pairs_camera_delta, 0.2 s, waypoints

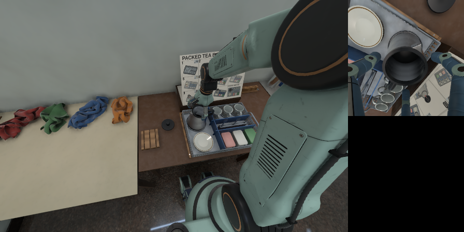R 149 -37 664, 1 53 85, -15 -84 52, 105, tips 0 -61 147, 52 30 147, -52 30 147. Base. Head -9 58. Camera 698, 0 -53 -85

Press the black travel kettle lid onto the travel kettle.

position x=+0 y=-9 z=-15 rotation rx=-0.6 ry=-0.2 rz=-0.4 grip=+1 thumb thumb_x=+0 thumb_y=+0 thumb_z=+0 index index_x=+1 index_y=+1 index_z=+0 middle middle_x=-1 middle_y=+1 middle_z=+0 | base forward=+0 left=+0 turn_left=+0.0
